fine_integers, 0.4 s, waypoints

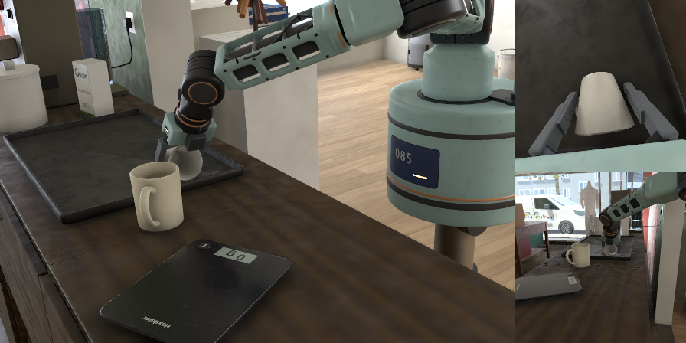R 656 -152 31, 6 -57 -82, -100 2 -9, 71. Camera 1072 883 437, -47 -80 -37, -85 52 -6
65622,-15222,3083,18553,-19458,6797,7080

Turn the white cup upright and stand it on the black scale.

65732,-14982,2978,18573,-19418,6808,3080
